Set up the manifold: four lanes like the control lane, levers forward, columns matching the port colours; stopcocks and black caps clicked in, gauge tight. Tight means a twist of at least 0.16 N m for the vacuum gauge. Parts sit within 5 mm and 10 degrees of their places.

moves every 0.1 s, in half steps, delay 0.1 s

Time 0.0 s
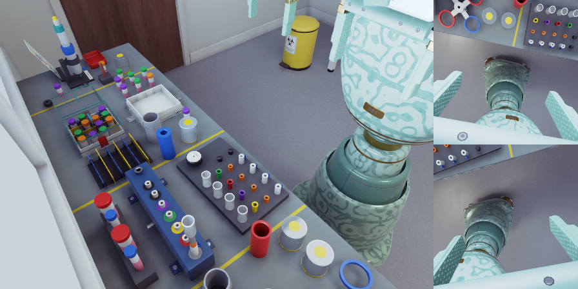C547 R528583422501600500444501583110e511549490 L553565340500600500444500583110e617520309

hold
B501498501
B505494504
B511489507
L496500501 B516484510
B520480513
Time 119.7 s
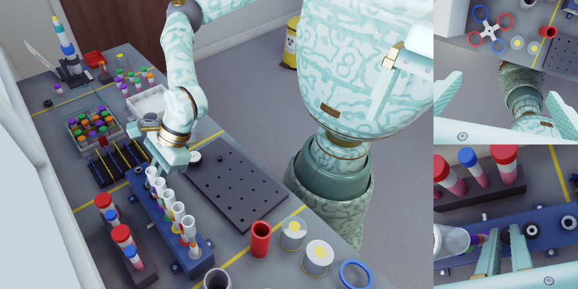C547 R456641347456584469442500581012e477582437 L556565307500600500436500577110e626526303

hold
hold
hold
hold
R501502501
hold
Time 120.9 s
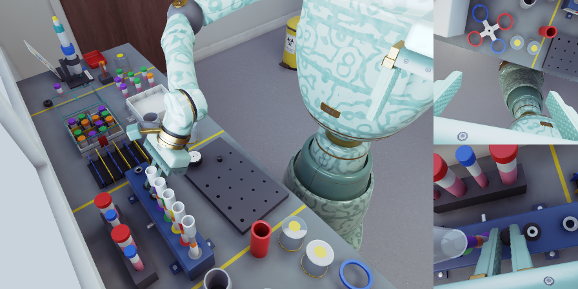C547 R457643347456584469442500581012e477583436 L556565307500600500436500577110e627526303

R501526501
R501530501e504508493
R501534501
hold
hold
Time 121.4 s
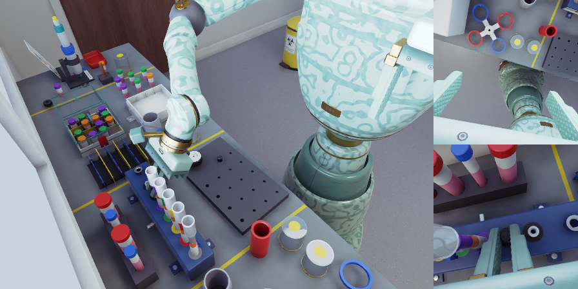C547 R456645347454583467442500582013e478584436 L557565307500600500436500577110e626526302

hold
R501514501501500499500
R501502501
R501500501501500499500
hold
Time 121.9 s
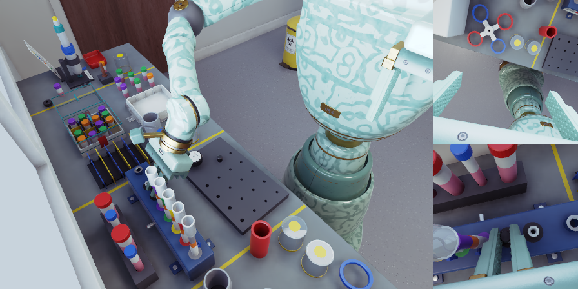C547 R456645347455583468442500582012e478584436 L556565307500600500436500577110e627526302

hold
hold
R501500501500500500511
hold
R500498500
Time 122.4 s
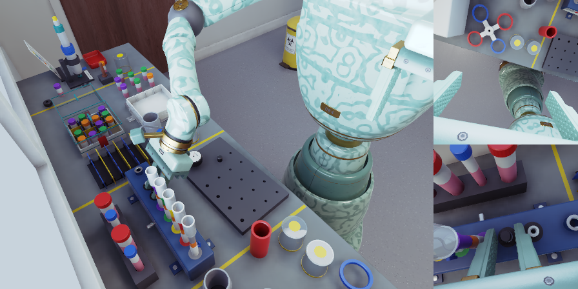C547 R456645347454583468442500582023e478584437 L556565307500600500436500577110e627526303

hold
R504494501
R517478511
R532464527
R549478544500498500500
R563498559501496499500
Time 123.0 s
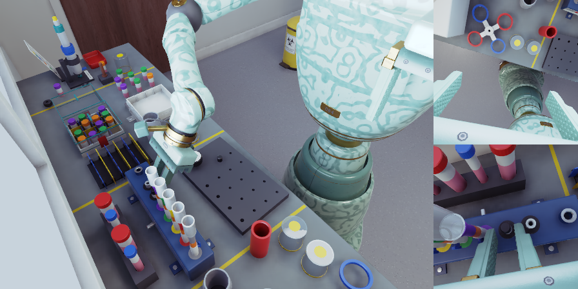C547 R461641351454583467442500581023e475582442 L556565307500600500436500577110e627526303

R569516564501496499500
R569524564501496499500e493510541
R570528566501496499500e495512538
R570530566501496499500e498516535
R569530564501496499500
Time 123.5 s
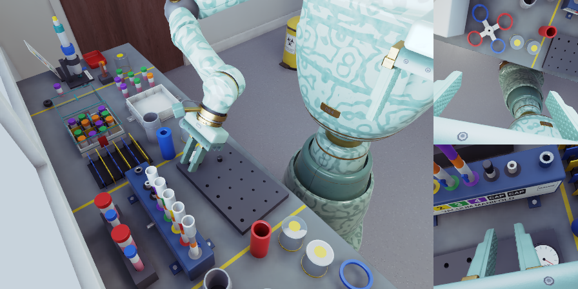C547 R480646368456583466439500579023e474585453 L556565307500600500436500577110e627526303

R564532563501496499500
R555532553501496499500
R542530537
R524518521
hold
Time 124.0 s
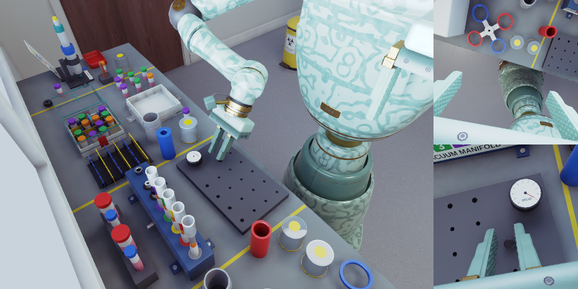C547 R493654381458584465436500577023e475591458 L556565307500600500436500577110e627526303

R501500501
hold
R500502500
R500516500
R501530499e504510493
R503522500
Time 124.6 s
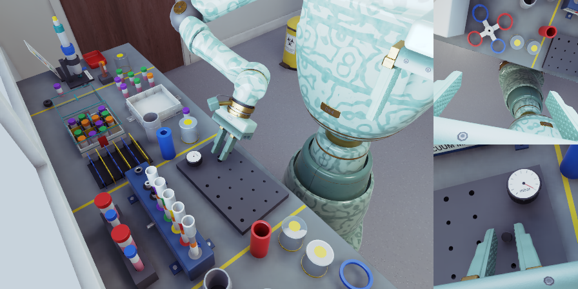C547 R494656382458584465436500577023e476592458 L556565307500600500436500577110e627526303

hold
hold
hold
R499500501500500500476
hold
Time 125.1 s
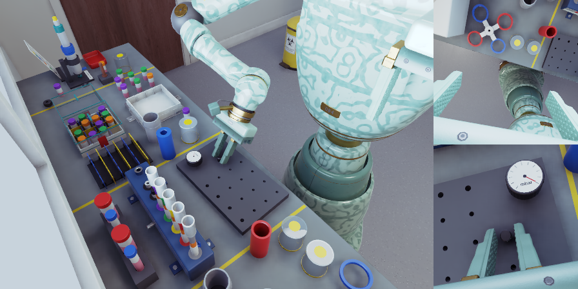C547 R495659382458584465436500577013e476593458 L556565307500600500436500577110e626526303

hold
hold
R500496500
R500480500
R497460497
R476446484
